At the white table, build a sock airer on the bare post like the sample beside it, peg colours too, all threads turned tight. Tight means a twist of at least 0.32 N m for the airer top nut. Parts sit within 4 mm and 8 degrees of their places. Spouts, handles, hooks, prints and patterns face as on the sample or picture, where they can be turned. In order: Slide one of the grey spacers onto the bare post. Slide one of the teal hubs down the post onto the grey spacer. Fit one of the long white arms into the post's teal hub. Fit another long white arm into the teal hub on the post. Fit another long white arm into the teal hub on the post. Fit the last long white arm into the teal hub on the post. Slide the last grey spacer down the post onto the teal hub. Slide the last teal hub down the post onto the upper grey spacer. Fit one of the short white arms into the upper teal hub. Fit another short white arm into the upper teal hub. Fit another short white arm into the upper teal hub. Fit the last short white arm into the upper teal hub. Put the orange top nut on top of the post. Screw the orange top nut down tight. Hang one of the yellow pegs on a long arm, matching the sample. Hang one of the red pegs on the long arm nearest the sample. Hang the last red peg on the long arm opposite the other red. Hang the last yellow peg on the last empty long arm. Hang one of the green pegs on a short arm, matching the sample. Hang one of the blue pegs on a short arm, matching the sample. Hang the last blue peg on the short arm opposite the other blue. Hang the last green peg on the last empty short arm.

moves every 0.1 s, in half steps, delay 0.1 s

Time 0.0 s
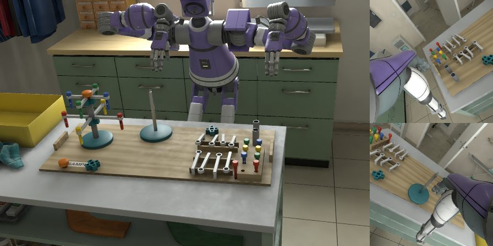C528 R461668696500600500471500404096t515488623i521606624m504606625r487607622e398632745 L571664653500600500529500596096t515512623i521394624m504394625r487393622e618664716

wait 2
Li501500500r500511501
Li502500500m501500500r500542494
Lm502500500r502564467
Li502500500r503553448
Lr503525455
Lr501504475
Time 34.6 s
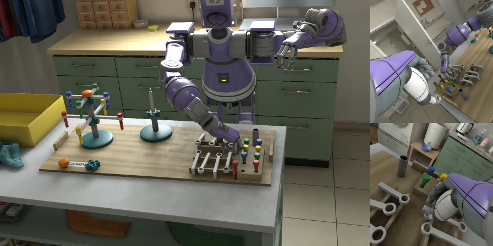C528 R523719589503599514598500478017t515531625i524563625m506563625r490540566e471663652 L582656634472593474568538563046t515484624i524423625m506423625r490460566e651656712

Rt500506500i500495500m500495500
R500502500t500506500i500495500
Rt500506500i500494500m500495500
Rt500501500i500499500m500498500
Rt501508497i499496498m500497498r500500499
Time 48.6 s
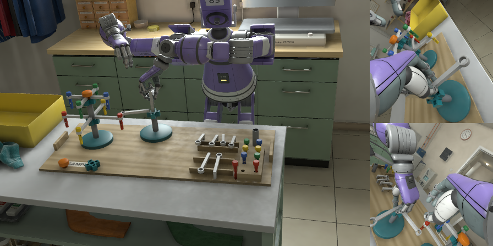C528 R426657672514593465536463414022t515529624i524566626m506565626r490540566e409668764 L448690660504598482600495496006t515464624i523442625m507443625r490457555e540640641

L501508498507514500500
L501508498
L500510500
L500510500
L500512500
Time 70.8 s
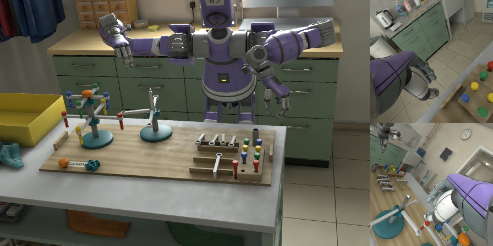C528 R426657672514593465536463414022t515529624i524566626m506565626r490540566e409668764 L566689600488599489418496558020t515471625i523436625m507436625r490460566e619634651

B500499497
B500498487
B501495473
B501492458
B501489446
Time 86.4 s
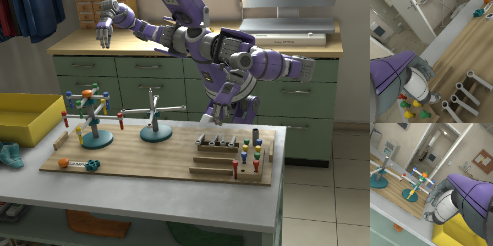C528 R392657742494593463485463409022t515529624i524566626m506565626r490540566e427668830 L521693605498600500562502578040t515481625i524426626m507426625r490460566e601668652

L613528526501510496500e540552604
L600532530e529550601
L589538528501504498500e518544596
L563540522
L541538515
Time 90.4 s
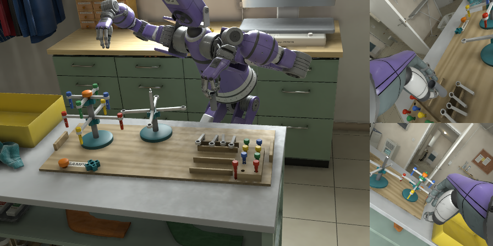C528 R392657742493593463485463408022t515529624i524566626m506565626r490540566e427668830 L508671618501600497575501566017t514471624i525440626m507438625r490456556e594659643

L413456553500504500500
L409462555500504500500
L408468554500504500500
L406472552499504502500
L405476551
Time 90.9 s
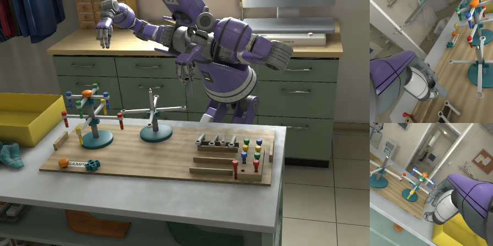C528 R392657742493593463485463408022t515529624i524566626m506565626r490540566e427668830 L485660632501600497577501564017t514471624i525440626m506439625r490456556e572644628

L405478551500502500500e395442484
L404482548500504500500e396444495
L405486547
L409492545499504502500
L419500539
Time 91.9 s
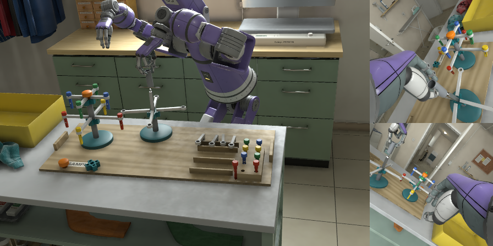C528 R392657742493593463485463408022t515529624i524566626m506565626r490540566e427668830 L449657650500600496580502560017t514471624i525440626m506439625r490456556e530626625

hold
hold
L501504496509500504500
L500508493514500508500
L500512493510500507500
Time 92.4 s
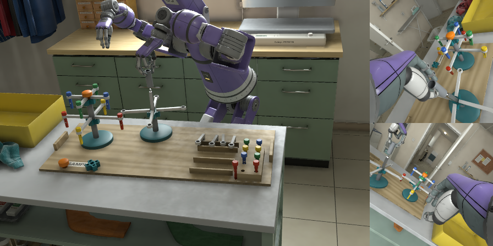C528 R392657742494593463485463409022t515529624i524566626m506565626r490540566e427668830 L449658649498600500580501560017t514471625i524440626m506439625r490456556e531627625

L501512498
L499518502
L499526502e504506498
L500532500
L501532498
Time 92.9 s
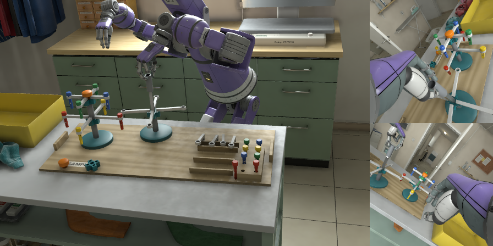C528 R392657742494593463485463408022t515529624i524566626m506565626r490540566e427668830 L448663649496600502580502560017t514471625i524440626m506439625r490456556e533631623

L500540500
L500552500
L500566500
L500576500
L500572500e503530490
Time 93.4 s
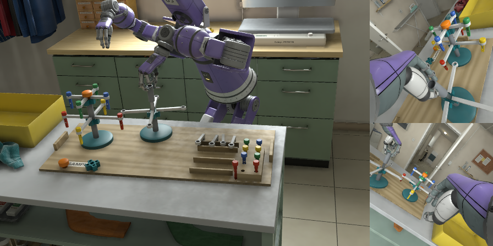C528 R392657742493593463485463408022t515529624i524566626m506565626r490540566e427669829 L449676649496600502580502560017t514471625i524440626m506439625r490456556e533636621

L500562497e502520494
L501534498e501516496
L501512498e501506498
hold
L501502498501500498500t501484496m501504498
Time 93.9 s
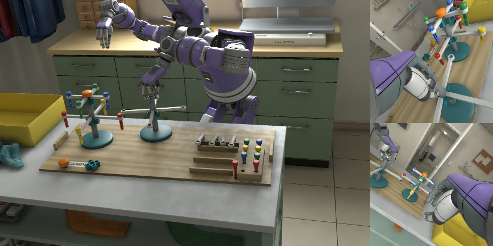C528 R392657742493593463485463408022t515529624i524566626m506565626r490540566e427668830 L449686649496600502580502560017t515472625i524440626m506440625r490456556e533641620

hold
hold
L498500499t501488497i498508497m500503499
Lt500496499i499503499m500501499
L501498498t500501500i500499500m499500500
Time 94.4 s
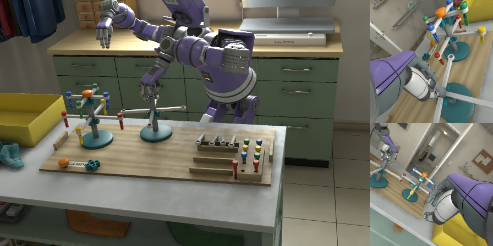C528 R392657742493593463485463408022t515529624i524566626m506565626r490540566e427668830 L448686649497600503580501560017t514472625i524440626m507439625r490456556e533641620

Lt500501500i500498500m500499500
Lt500501500i500498500m500498500
Lt500502500i500498500m500497500
L498496499t500505500i500493500m500494500r500501502
L498490499t500509499i499487499m500489500r500501505
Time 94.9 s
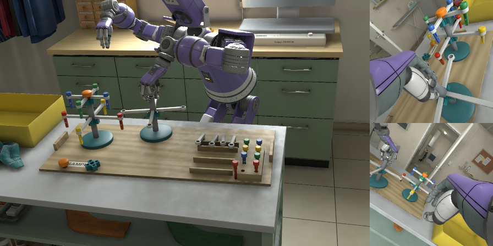C528 R392657742493593463485463408022t515529624i524566626m506565626r490540566e427668830 L449686649497600503580501560023t515475625i524437626m507436625r490456556e533641620

L500476500t500506499i499489499r500501505
L504464495502498501500t500498499i500499499m500499500r500501505
L504464481503494502500t501500500i500498500m500498500r500501505
L506474465503492502500t500506500i500493500m500493500r500501504
L499490447503488502500i500492500r500501503
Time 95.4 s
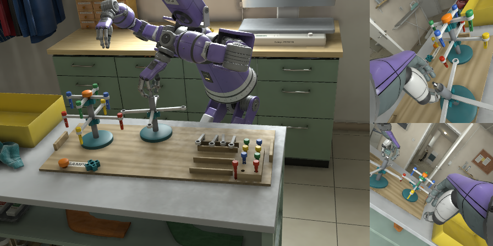C528 R392657742493593463485463408022t515529624i524566626m506565626r490540566e427668830 L449679646495600504578501562037t515479624i524427625m507428625r490459563e535639620

L486504435505486504500r500501502
L465520429506482505500
L448532429505480506500e478518496
L433542433505478506500e460518497
L423546436507476508500e446522499
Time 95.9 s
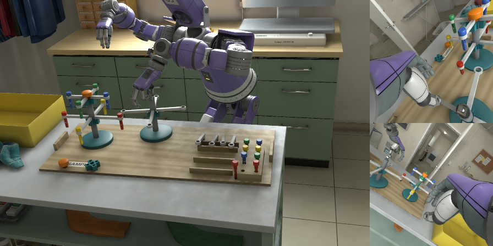C528 R392657742493593463485463408022t515529624i524566626m506565626r490540566e427668830 L442683629491599508568501573051t515487624i524420625m507420625r490460566e536643619

L420548440506476509500e439524502
L422548444506476509500
L419548445506476509500
L418550446504474511500
L418550446504474511500
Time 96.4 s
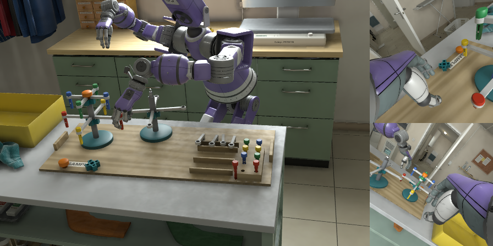C528 R392657742493593463485463408022t515529624i524566626m506565626r490540566e427668830 L421695614482598511552499586051t515487624i524420625m507420625r490460566e520649620

L419552448504476511500e425530524
L422552447502476511500e423530530
L422554447502476511500e421536539
L427554451502476511500e418536546
L433552455503478510500
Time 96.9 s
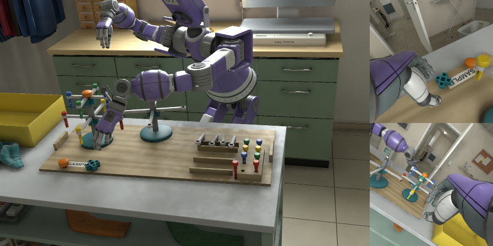C528 R392657742493593463485463408022t515529624i524566626m506565626r490540566e427668830 L401708600472595510532499595051t515487624i524420625m507420625r490460566e500658627

L451546469501484508500
L467540481501490506500
L484522491498494503500
L492508497
hold
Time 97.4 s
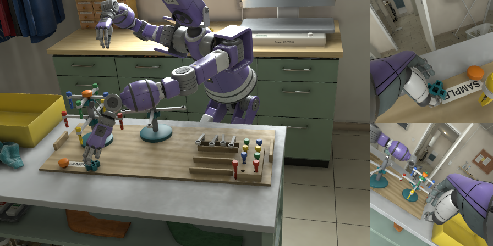C528 R392657742493593463485463408022t515529624i524566626m506565626r490540566e427668830 L391717593467594508521500598051t515487624i524420625m507420625r490460566e485665638

hold
L500514503500502500500
L500528503
L500538503
L499534502t500497500i500503500m500502500
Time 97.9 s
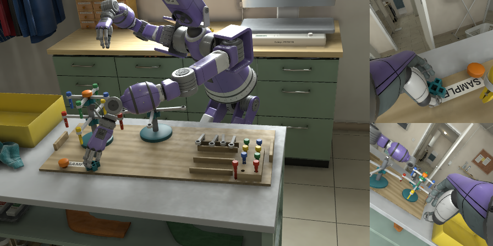C528 R392657742493593463485463408022t515529624i524566626m506565626r490540566e427668830 L391721594467594508522500598051t515487624i524420625m507420625r490460566e485667638

L499524502t500494500i500505500m500504500
Lm500504500
Lt500495500i500505500m500504500
Lt500496500i500505500m500504500
Li500505500m500504500
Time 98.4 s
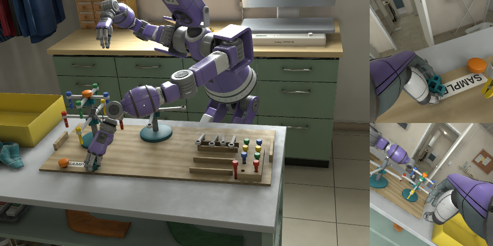C528 R392657742493593463485463408022t515529624i524566626m506565626r490540566e427668830 L391725594467594508522500598041t515481624i524426625m507425625r490460566e484670639

Lt500501500i499500500m499500500
Lt501495500i499501500m499501500r500500499
Lt501490498i499503499m499503499r500500497
Lt501487498i500506499m500505499
Lr500500497
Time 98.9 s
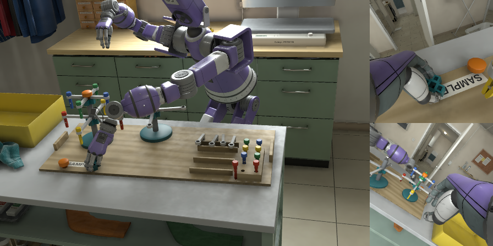C528 R392657742493593463485463408022t515529624i524566626m506565626r490540566e427668830 L391725594467594508522500598038t515479624i523427625m506426625r490460564e484670639

Lt501489498i500507499m500507498r500500497
Lt500493499i500505499m500505499
L502498501r500500497
L505486504500502500500t500492499r500499497
L511468508500504500500
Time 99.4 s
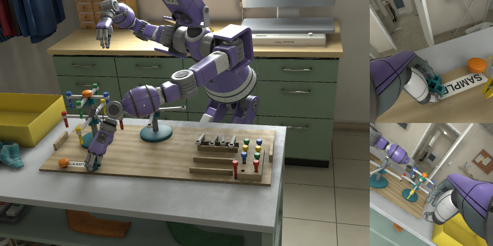C528 R392657742493593463485463408022t515529624i524566626m506565626r490540566e427668830 L391725594467594508522500598037t515479624i523428625m507427625r490459560e484670639

L522452521500506500500r500499497
L537442535500510500500e564460448
L551434548502514501500e575454443
L559430554503516500500t501489498r500499499
L563428559503516500500t501488498i500505500m499506499
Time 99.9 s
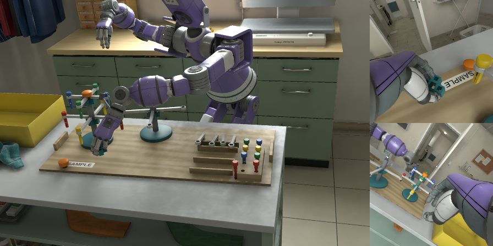C528 R392657742494593463485463409022t515529624i524566626m506565626r490540566e427668830 L400711602467594510530501595037t514480624i523428625m507427625r490458556e497662629

L562430561501518498500t501487497i500506499m499506498
L562432561501518498500i500507499m499507498r500499500e568464476
L563430559501518498500e566458482
L565432561501520498500t501487498
L563428562503520500500
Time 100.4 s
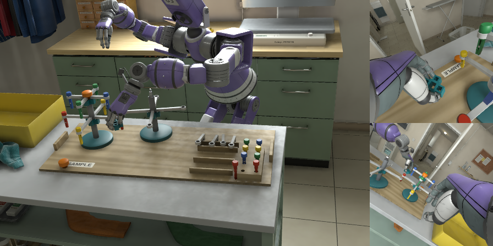C528 R392656742493593463485462409022t515529624i524566626m506565626r490540566e427669829 L416693618469594515544501590036t514479624i524429625m506427625r490457556e516652621

L563434559503520500500
L560430560501520498500
L560430560501522498500e553466499
L562430561501522498500
L561436558501522498500
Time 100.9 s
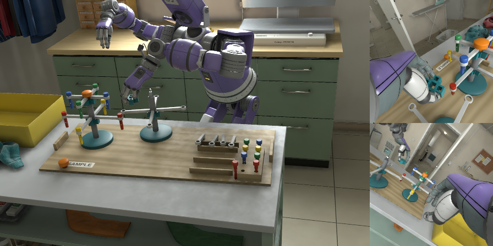C528 R392657742494593463485463408022t515529624i524566626m506565626r490540566e427668830 L432675633472594520559500581036t514479624i524429625m506427625r490457556e531644619

L560444560501520498500
L558466556501516498500
L552490551501512498500
L537510537503508500500e529500501
L523520522503506500500
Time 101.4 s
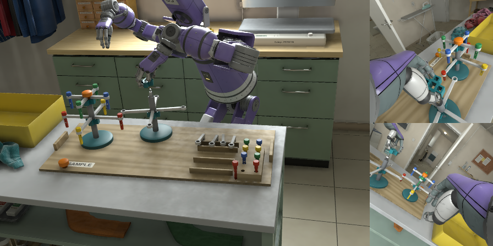C528 R392657742494593463485463408022t515529624i524566626m506565626r490540566e427668830 L447666648475594524570500572036t514479624i524429625m506427625r490457556e541641620

L510516510t501491498i500504499m500505499
hold
hold
hold
hold
L500506497503498500500
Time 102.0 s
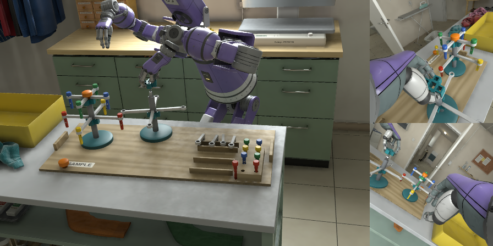C528 R392657742493593463485463408022t515529624i524566626m506565626r490540566e427668830 L449669650476594525571499571037t514479624i524429625m507427625r490457556e544641620

L496514495504496501500
L498520496
L498524499
L500526500
L500526500
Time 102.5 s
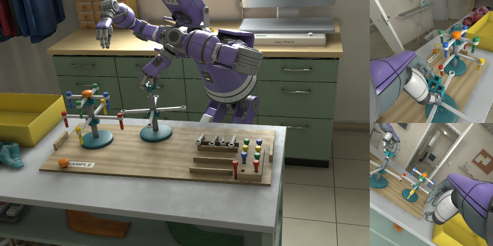C528 R392657742493593463485463408022t515529624i524566626m506565626r490540566e427668830 L448672649475593527570498572037t514479624i524429625m507427625r490457556e544643620

L500524500500498500500
L500524500500496500500
L500520500500492500500
L502518501500490500500
L502510501500492500500
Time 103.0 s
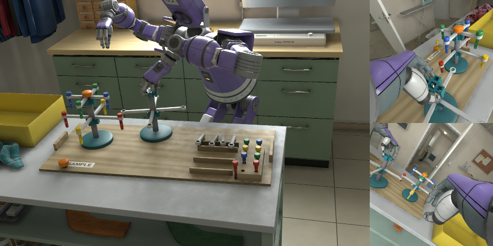C528 R392657742493593463485463408022t515529624i524566626m506565626r490540566e427668830 L448679649474593526567498574037t514480624i524429625m507427625r490457556e544646619

L500504500
hold
hold
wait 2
Lt501495500i500502500m499503500
L500500500t500501500i500501500m500501500
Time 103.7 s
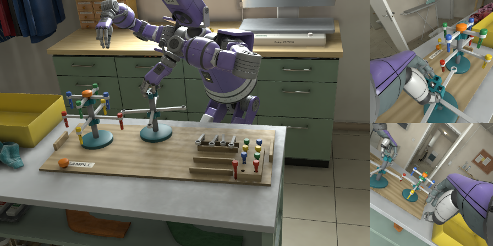C528 R392657742493593463485463408022t515529624i524566626m506565626r490540566e427668830 L448680649473593525565498576037t515480624i524429625m507427625r490457556e543646619

Li500499500m500499500
L500498500t500501500i500498500m500498500
L500496500t500501500i500497500m500497500
L500490500t500502500i500497500m500497500
L501478498498498499500t500506500i500493500m500494500r500502504
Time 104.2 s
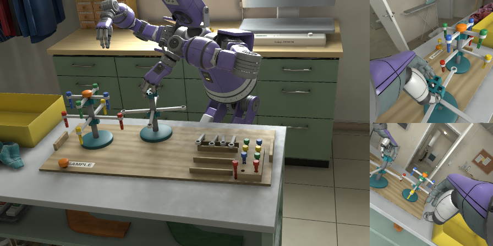C528 R392657742493593463485463408022t515529624i524566626m506565626r490540566e427668830 L449679649473593525565498576042t514482624i524426625m507425626r490457556e543646619

L502468497498496499500t500505500r500501505
L504466491498490499500r500501505e498474506
L509472484498484496500t501501500m499499500r500501505
L514480478496478495500r500501505
L515484474495476494500r500501504
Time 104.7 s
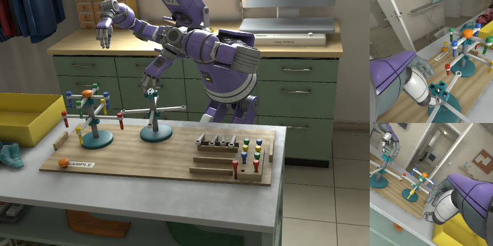C528 R392657742493593463485463408022t515529624i524566626m506565626r490540566e427669830 L450672646473594521558498582053t515487624i524420625m507419626r490459563e543642620

L517490470496478495500
L516492472498482496500
L512496481
L503498492498496499500
hold
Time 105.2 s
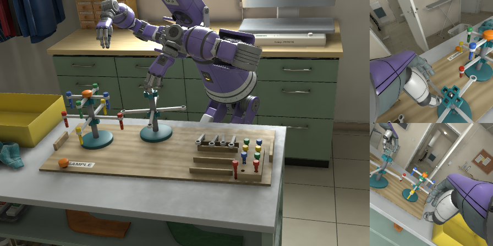C528 R392657742493593463485463408022t515529624i524566626m506565626r490540566e427668830 L454670640473595515545498589053t515487624i524420625m506419626r490459566e544639621

hold
hold
B500498503
B501494508
B502490514
B503485519
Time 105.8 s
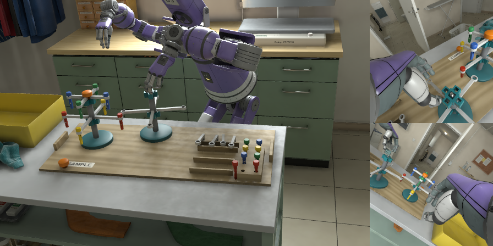C528 R392656741494593463486463408022t515529624i524566626m506565626r490540566e426668829 L454670640473595515544499590053t515487624i524420625m506419626r490459566e544639621

B504481525
B505477529
B506474534
B507471538
B507469542
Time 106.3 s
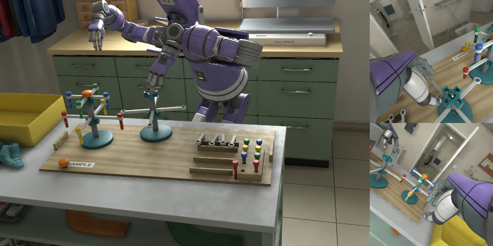C528 R383657736497593463494463407022t515529624i524566626m506565626r490540566e409668826 L455670640472595512535499594053t515487624i524420625m506419626r490459566e546639630

B508466546
B508464548
B509462550
B509461552
B509461552
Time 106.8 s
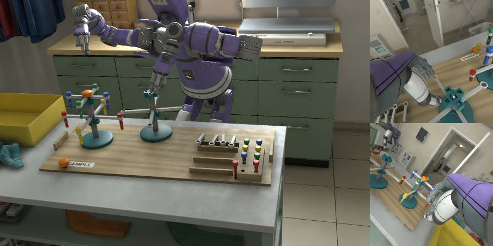C528 R370657723503593463510463408022t515529624i524566626m506565626r490540566e381668816 L457670640470595507519499598053t515487624i524420625m506419626r490459566e548639646

B510460553
B510461552
B509462551
B508463549
B508465547
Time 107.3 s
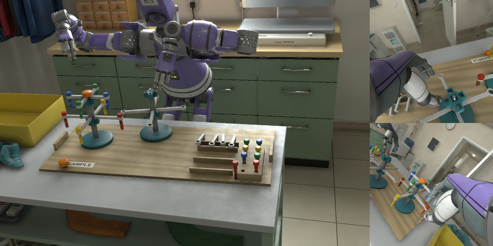C528 R358657705510593464527463411022t515529624i524566626m506565626r490540566e351668799 L458670641470595502501499600053t515487624i524420625m506419626r490459566e548639663

B508467543
B507469541
B506472537
B505477531
B504480526
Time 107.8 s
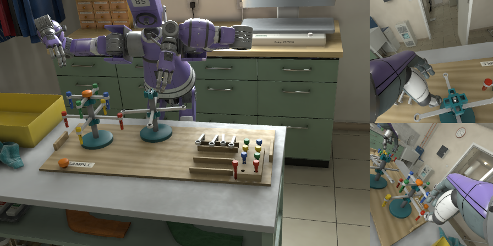C528 R350657690516593466540463416022t515529624i524566626m506565626r490540566e329668782 L459670642470595497485499599053t515487624i524420625m506419626r490459566e544639677

B503484521
B503488516
B502492511
hold
hold
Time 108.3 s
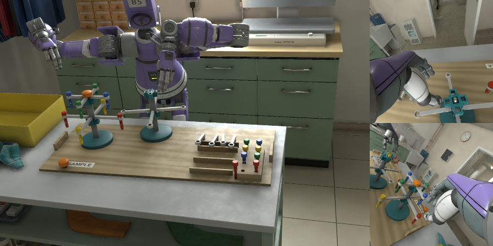C528 R348657683518593467546463420022t515529624i524566626m506565626r490540566e320668772 L460670642470595495478499598053t515487624i524420625m506419626r490459566e542639684

hold
L512512497500492497500t500495500i500505500m500506500
L524526491501482496500t500489500i500511500m500511500
L539542484503472492500t500488500i500512500m500513500
L550552480504466491500t500489500i500511500m500511500
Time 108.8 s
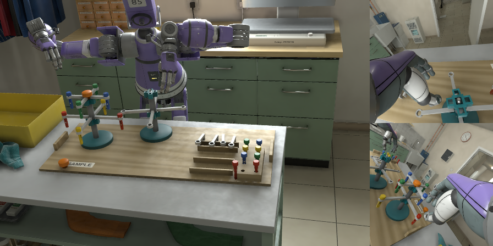C528 R348657683518593467546463420022t515529624i524566626m506565626r490540566e320668772 L463672641472596493472499596044t515483624i524424625m506424626r490459566e543640684

L556558479503464490500t500496500i500505500
L557558477503462490500t500497500i500504500
L556558479506462489500t500499500i500501500
L557560477506460489500t500497499i500503499m500503499e498514493
L557560477506460489500t500499500i500501500m500500499
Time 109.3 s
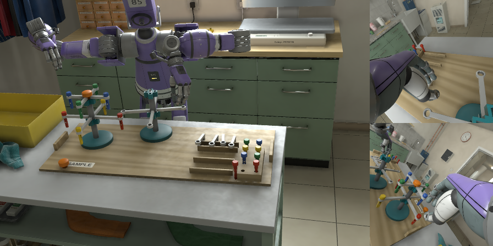C528 R348657683518593467546463420022t515529624i524566626m506565626r490540566e320669772 L477687636483598490443499582023t515473624i524435625m506435626r490459566e543645683

L557562477507460490500t500498499i500502499m500501499
L554564478508462493500t500494499i499503500m500502499r500500498
L552564477508462493500t501489497i499505498m500505498r500500497
L547564480508462493500t501490498i499505499
L539562481508466493500t499504502i501497501m500497502r500501502e486522485
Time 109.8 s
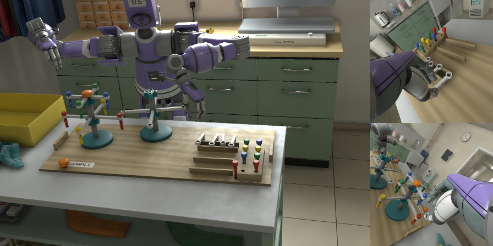C528 R348657683518593467546463420022t515529624i524566626m506565626r490540566e320668772 L492703630494599492418499557013t516467623i523439625m506438624r490459564e542651681

L528552486506472495500i501495502m500495502e482514484
L516540492504480495500t499508502r500500503
L505522496501490498500
hold
hold
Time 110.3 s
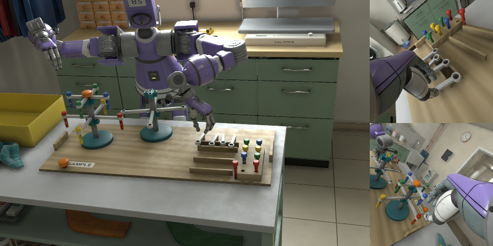C528 R348657682518593467546463420022t515529624i524566626m506565626r490540566e320668773 L499716627499600496408500538020t515471624i524436626m506435625r490460566e539656677

hold
L500508500498498499500
L500516500
L500522500
L500522500
L500516500
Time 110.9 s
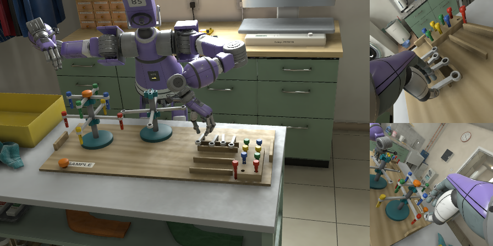C528 R348657682518593467546463420022t515529624i524566626m506565626r490540566e320668772 L499718627499600496407501537020t515471624i524436626m506435625r490460566e539657677

L500510500t500497500i500504500m500502500
Lt500495500i500506500m500505500
L499502502i500506500
Lt500496500i500506500m500505500
Lt500496500i500506500m500505500
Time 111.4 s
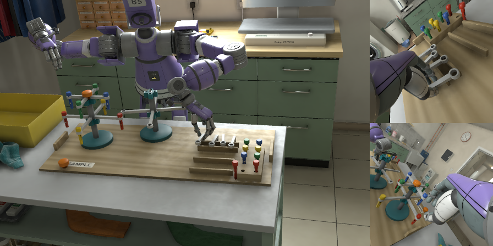C528 R348657683518593467546463420022t515529624i524566626m506565626r490540566e320668772 L499721627499600495407501537012t515467624i524441626m506439625r490460566e538658677

Lt500501500m500505500
Lt500499500i499503499m500501500
L500502500t501490497i498505498m500502498r500500499
Lt502481494i498507497m500505497r500500497
Lt503477492i498510496m500508496
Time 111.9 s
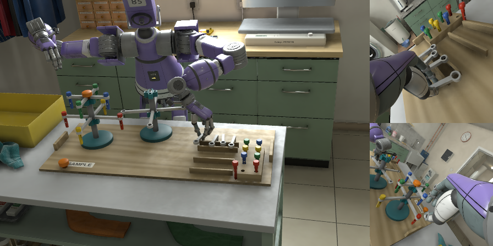C528 R348657683518593467546463420022t515529624i524566626m506565626r490540566e320668772 L499721627499600495407501537008t515467625i524445626m506443625r490460566e538658677

Lt503480493r500500497
L500498500t503480493i498511496m499509496r500500497
L500480500
L497460500501504498500r500500497
L486444505501512498500
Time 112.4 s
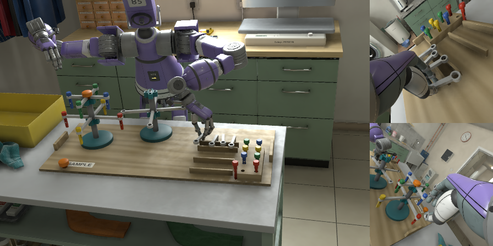C528 R348657682518593467546463420022t515529624i524566626m506565626r490540566e320668772 L499719628499600496407501537006t514465624i524445626m506443625r490460561e539658677

L471436509500522500500r500499497e499454502
L455426514502530501500e492440501
L444420515503536500500e481434498
L436416515503538500500r500499498e480432500
L435418514503538500500e476440499
